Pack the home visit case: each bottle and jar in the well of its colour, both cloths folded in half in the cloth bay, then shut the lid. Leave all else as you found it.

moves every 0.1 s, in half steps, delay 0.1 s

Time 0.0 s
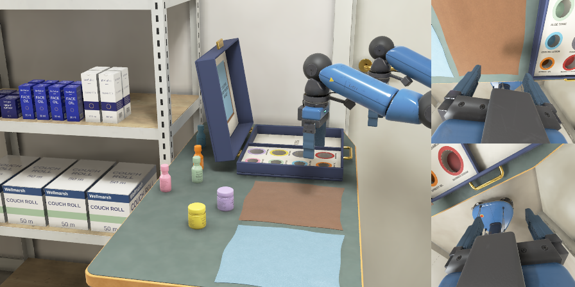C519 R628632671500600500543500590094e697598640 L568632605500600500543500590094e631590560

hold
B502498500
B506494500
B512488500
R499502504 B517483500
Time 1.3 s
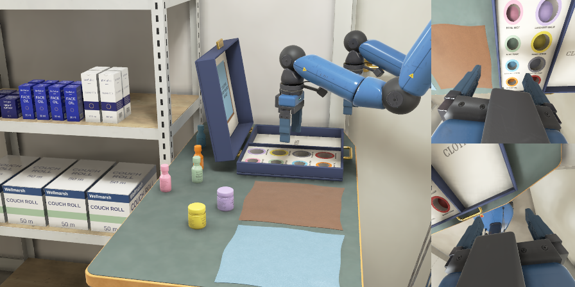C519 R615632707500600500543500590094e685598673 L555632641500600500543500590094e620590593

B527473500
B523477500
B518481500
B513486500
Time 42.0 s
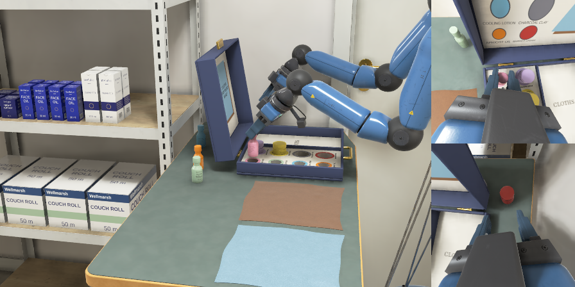C519 R544638751438579498496500600058e648605713 L527635653443576530547500588022e627618601

L500502500
L500500500
hold
hold
L502502500
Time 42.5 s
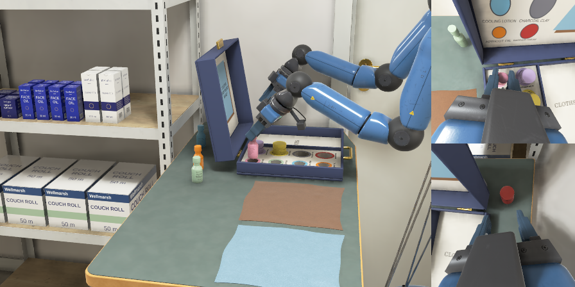C519 R544638751438579498496500600058e648605713 L527636653443576530547500588022e627618601

L502504500
L502508500
L502512500
L502514500
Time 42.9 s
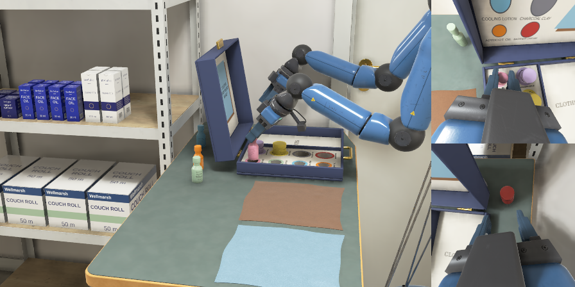C519 R544638751438579498496500600058e648605713 L527638653443576530547500588022e628618600

L500514500
L500514500
L502514498
L502514498
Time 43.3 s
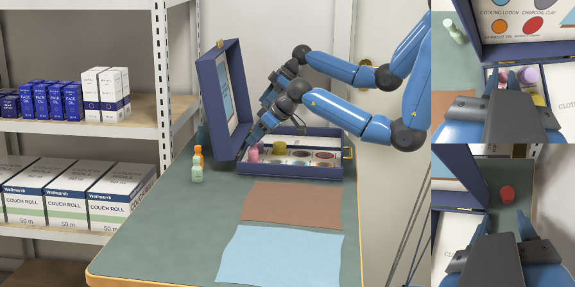C519 R544638751438579498496500600058e648605713 L527641653443576530547500588022e629618600

L500512500
L500508500
L500506500
hold
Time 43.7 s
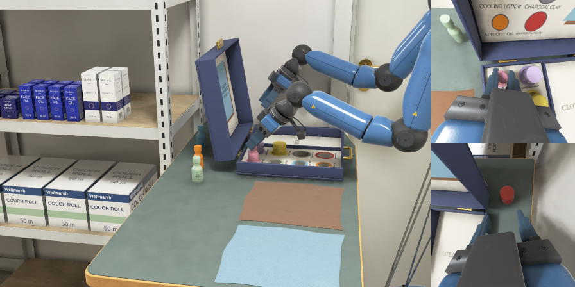C519 R544638751438579498496500600058e648605713 L527644653443576530547500588022e629619599

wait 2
L502500500500500500518
hold
L500498500
hold
